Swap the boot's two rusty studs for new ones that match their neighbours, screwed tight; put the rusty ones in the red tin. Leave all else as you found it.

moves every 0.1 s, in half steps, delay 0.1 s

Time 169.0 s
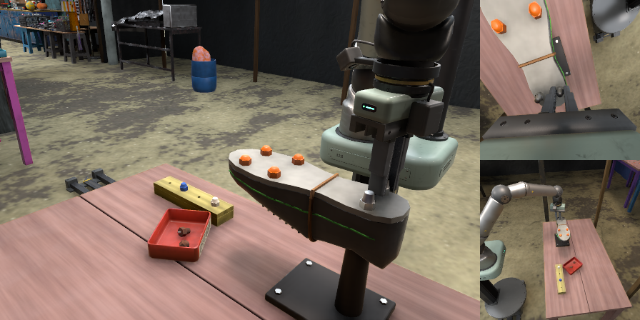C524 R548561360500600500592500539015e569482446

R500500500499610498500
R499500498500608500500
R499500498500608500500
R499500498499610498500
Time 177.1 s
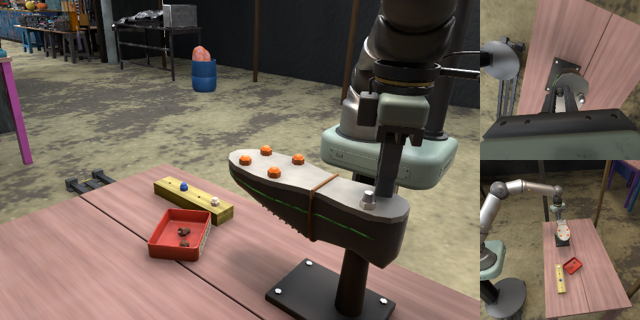C524 R548561360500600500451500413015e584483441

R498500501500606500500
R498500501500606500500
R498500501500606500500
R498500501500606500500
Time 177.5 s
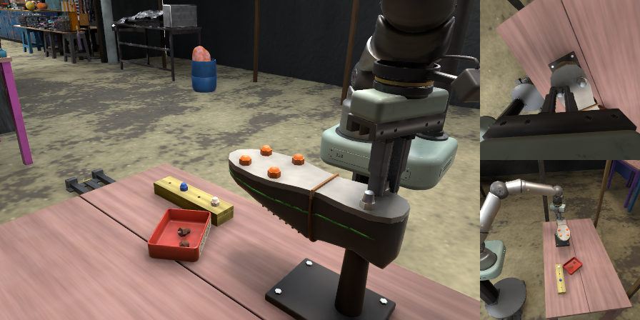C524 R548561360500600500403500475015e588485439

R498500501500606500500e528512488
R500500500500582500500
R500500500500538500500
hold
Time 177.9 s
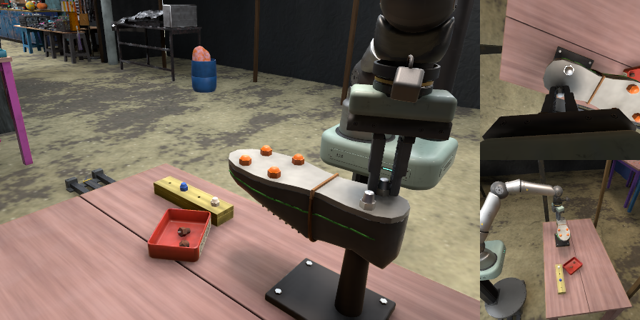C524 R548561360500600500405500532015e593486437

hold
R500500500500500500512
hold
hold
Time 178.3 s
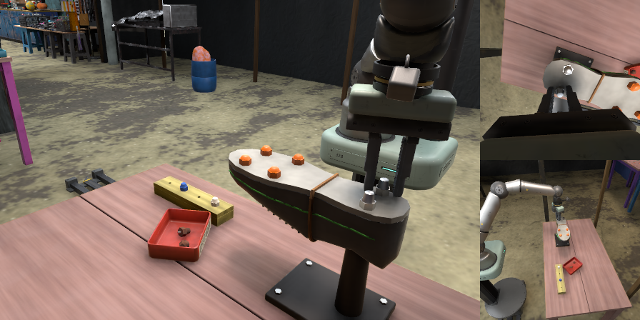C524 R548561360500600500405500532027e593486437

hold
R500500500500492500500
R500500500500456500500
R500500500500416500500
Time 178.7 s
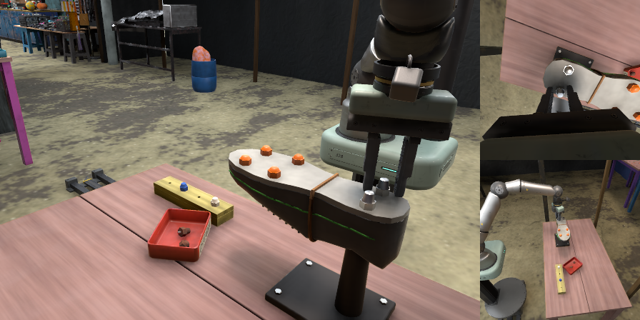C524 R548561360500600500402500518027e592486437

R500500500500398500500
R500500500500396500500
R500500500500394500500
R500500500500394500500
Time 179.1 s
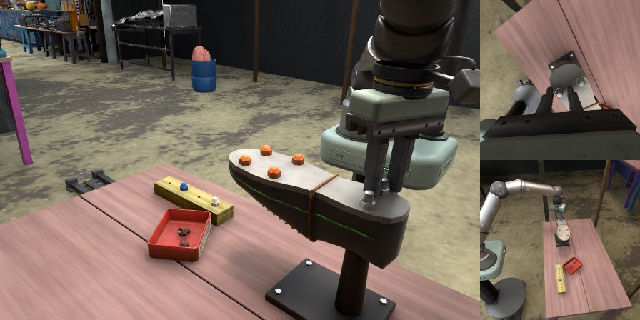C524 R548561360500600500425500434027e587484440

R500500500500396500500
R500500500500396500500
R500500500500394500500
R501500502500394500500
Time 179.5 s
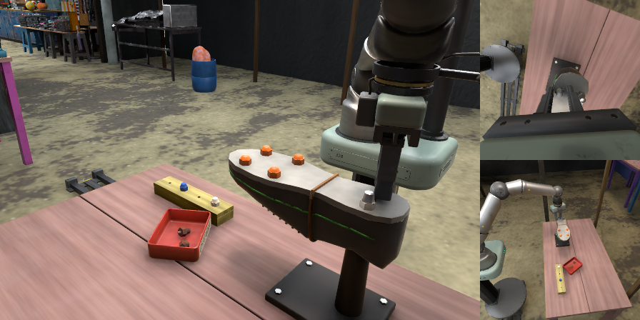C524 R548561360500600500485500401027e582483442

R500500500500394500500
R500500500500394500500
R500500500500396500500
R500500500500396500500
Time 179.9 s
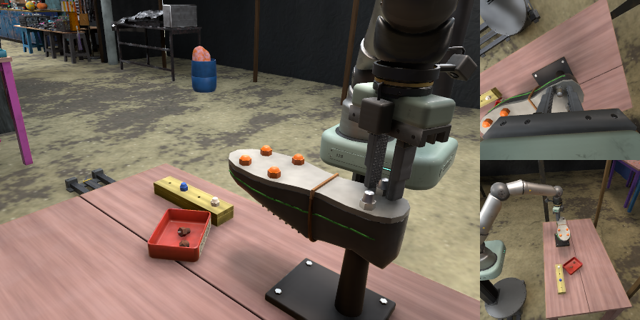C524 R548561360500600500568500427027e577482443

R500500500500394500500
R500500500500394500500
R500500500500396500500
R500500500500396500500
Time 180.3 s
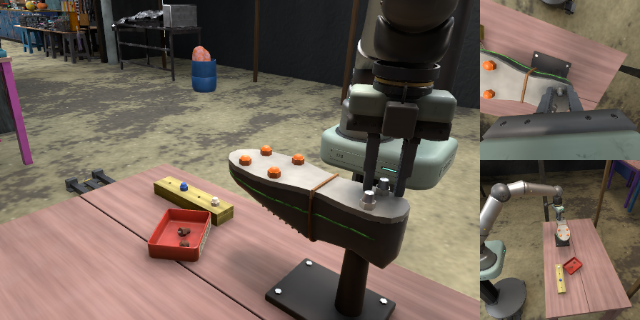C524 R548561360500600500599500489027e572482445

R500500500500394500500
R500500500500394500500
R500502500498396501500
R500500500498394501500
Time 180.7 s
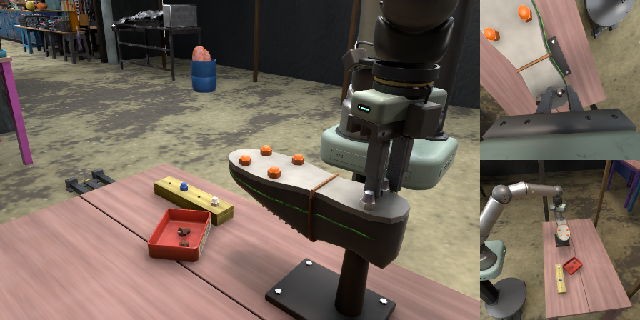C524 R548562360500600499577500564027e567482446

R500498500500394500500
R500500500500396500500
R500502500500396500500e486504504
R500500500501402502500
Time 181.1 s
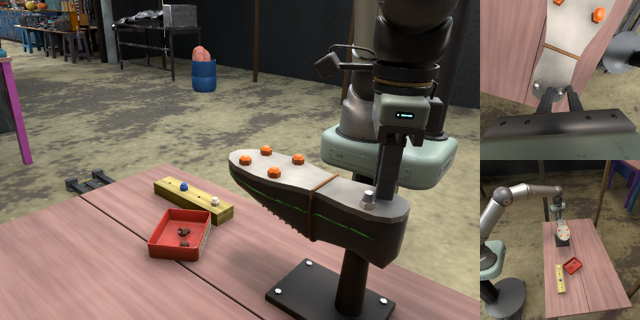C524 R548561360500600500498500600027e562483447

R500500500501438502500
hold
hold
hold
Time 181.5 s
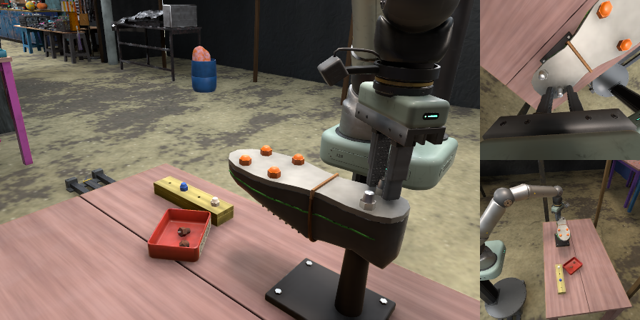C524 R548561360500600500480500598027e561484448

R500500500499500498473
hold
R500500500500500500500
hold
R500500500500524500500
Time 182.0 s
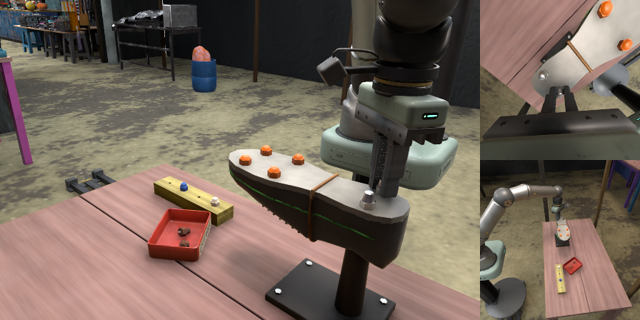C524 R548561360500600500480500598015e561483448

R500500500500568500500
R500500500500598500500
R500500500500606500500
R500500500500606500500
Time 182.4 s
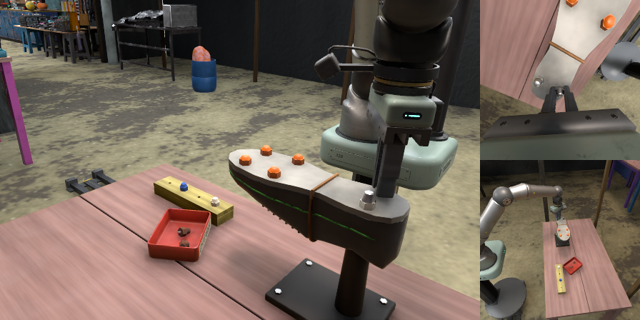C524 R548561360500600499543501590015e565482447

R500500500500606500500
R500500500500606500500
R500500500500606500500
R500500500499606498500
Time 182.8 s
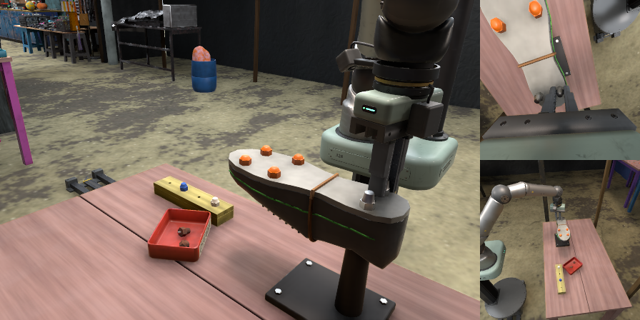C524 R548561360500600500595500531015e570482446

R500500500499606498500
R500500500500606500500
R500500500499606498500
R500500500499606498500
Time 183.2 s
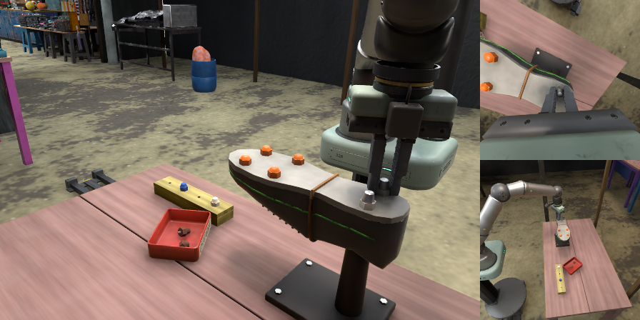C524 R548561360500600500592500461015e575482444

R500500500500606500500
R500500500499606498500
R500500500499606498500
R500500500500608500500
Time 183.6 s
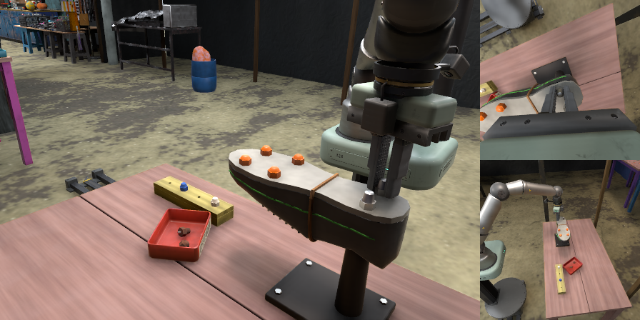C524 R548561360500600500526500403015e579482443

R500500500500606500500
R500500500499606498500
R500500500499606498500
R500500500499606498500
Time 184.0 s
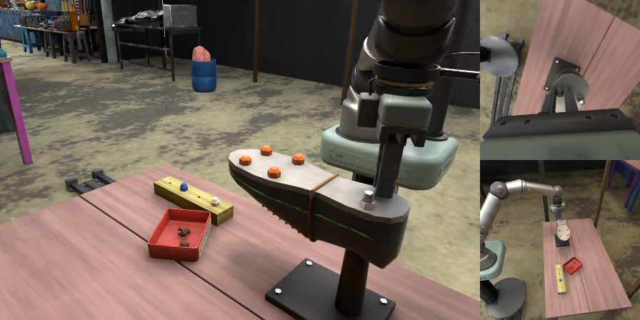C524 R548562360500600500447500415015e584483441

R500500500500606500500
R500500500500606500500
R500500500500606500500
R500500500500606500500
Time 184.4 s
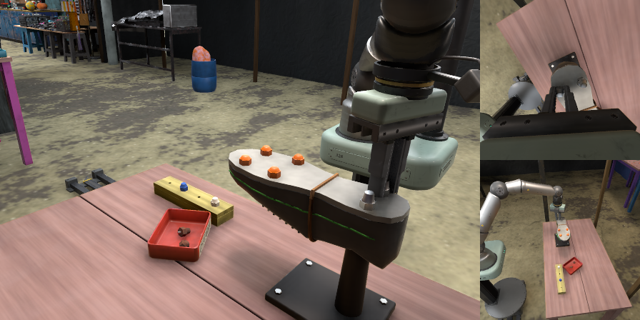C524 R548562360500600500405500470015e589485439

R500500500500606500500
R500500500500584500500
R500500500499542498500
hold
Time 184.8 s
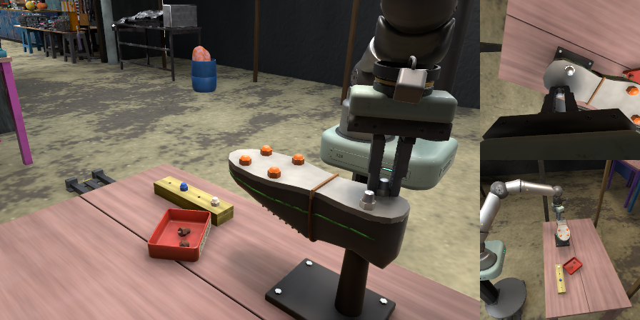C524 R548562360500600500406500534015e592486437

R500500500500506500500
hold
hold
R500500500500504500512
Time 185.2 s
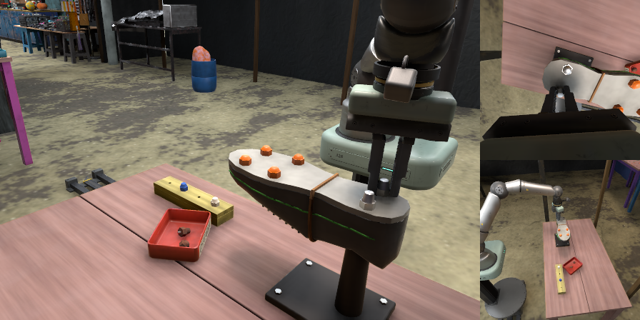C524 R548562360500600500406500535015e592486437

hold
hold
hold
R500490500
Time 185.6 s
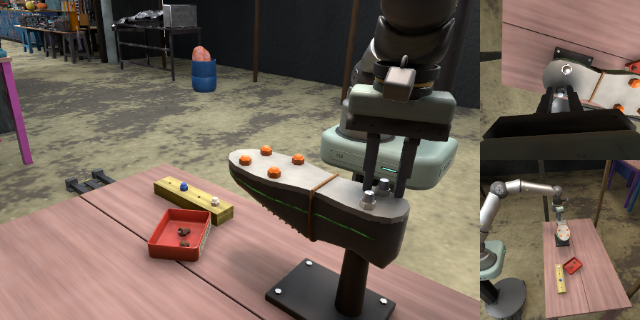C524 R548562360500600500407500536027e592486437

R500474500
R500456504494496502500e508482518
R503442512484486504500e517458545
R506440519475480508500
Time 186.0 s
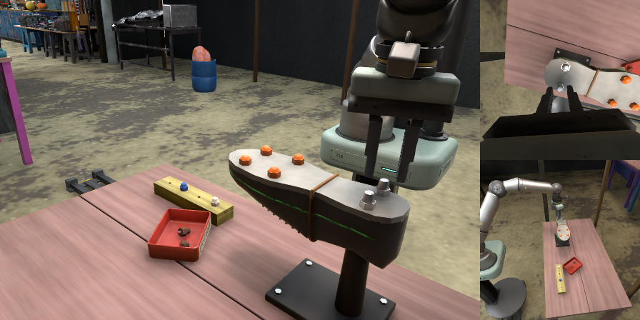C524 R548551362498600491405500530027e594481442

R504448520469478513500
R507458521467480514500
R508462523472482512500
R507466521481486510500
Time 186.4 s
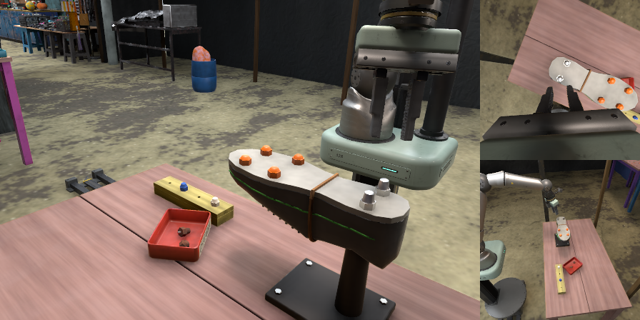C524 R549543366492595471402497518027e597468461

R505470517489490509500
R504474516493494505500
R503482512
R501490506
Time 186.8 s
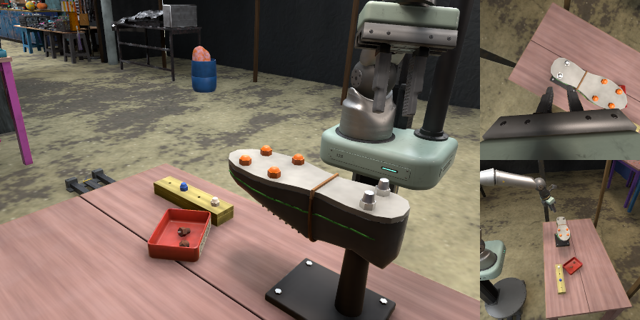C524 R550537369489593464401494513027e596464470

hold
hold
hold
hold
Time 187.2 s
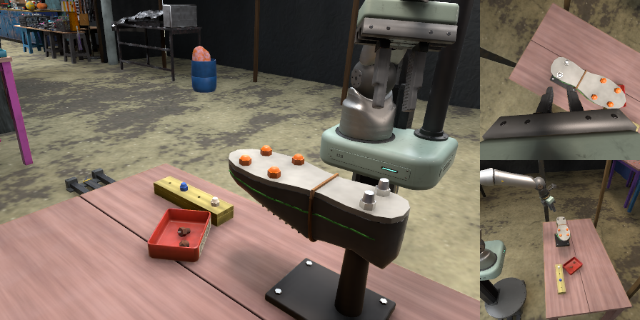C524 R550537370489593464401494513027e596464470

hold
hold
hold
hold
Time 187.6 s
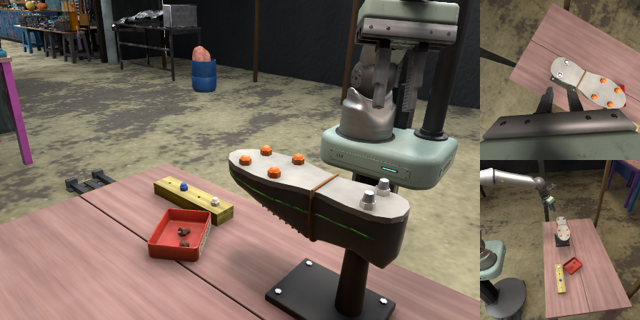C524 R550537370489593464401494513027e596464470

hold
hold
hold
hold
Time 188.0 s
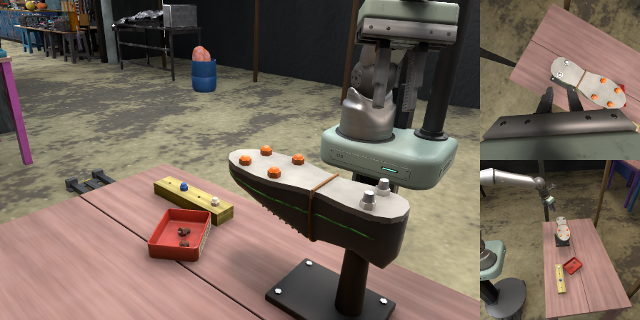C524 R550537370489593464401494513027e596464470

done
